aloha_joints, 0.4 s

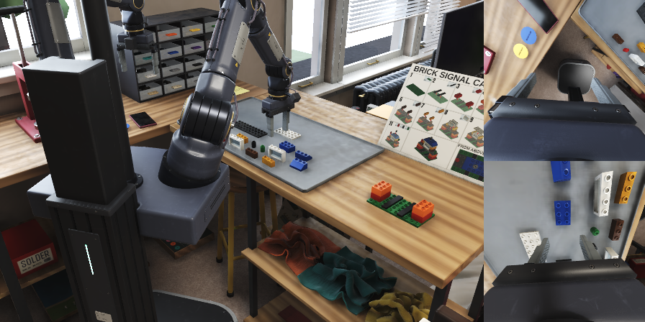R joints -15 46 -36 95 8 42 106, 494 -286 63, 0 0 -100, -84 55 0, 60. L joints -20 17 -9 98 -18 71 19, 433 187 268, 0 0 -100, 0 -100 0, 110. Torso joints 529. Base. Camera -863 -586 700, 84 27 -48, 29 -96 -3
[-0.352, 0.294, -0.150, 1.705, -0.318, 1.236, 0.326, 1.00, -0.260, 0.805, -0.635, 1.653, 0.142, 0.725, 1.850, 0.55, 0.529, 0.000, 0.000, 0.000]

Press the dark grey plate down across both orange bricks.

[-0.352, 0.294, -0.150, 1.706, -0.318, 1.235, 0.325, 1.00, -0.348, 0.970, -0.573, 1.429, 0.159, 0.826, 2.030, 0.55, 0.529, 0.000, 0.000, 0.000]
